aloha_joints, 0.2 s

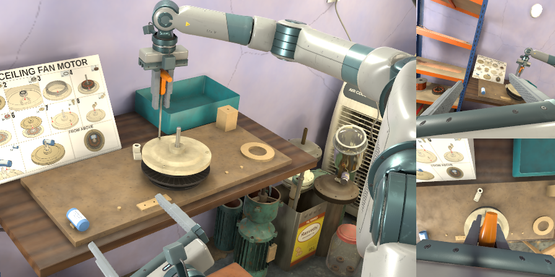R joints 79 47 -73 68 -100 96 63, 709 -454 211, 0 0 -100, -69 -72 0, 23. L joints -6 20 16 144 -114 58 4, 502 202 307, 77 -63 -8, -55 -72 43, 128. Torso joints 759. Base. Camera 190 914 920, 23 -85 -48, -95 -31 10
[-0.109, 0.352, 0.276, 2.516, -1.985, 1.017, 0.070, 1.00, 1.381, 0.826, -1.271, 1.190, -1.749, 1.671, 1.100, 0.18, 0.759, 0.000, 0.000, 0.000]

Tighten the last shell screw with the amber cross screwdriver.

[-0.108, 0.352, 0.275, 2.515, -1.986, 1.017, 0.070, 1.00, 1.367, 0.827, -1.251, 1.190, -1.759, 1.677, 1.476, 0.08, 0.759, 0.000, 0.000, 0.000]
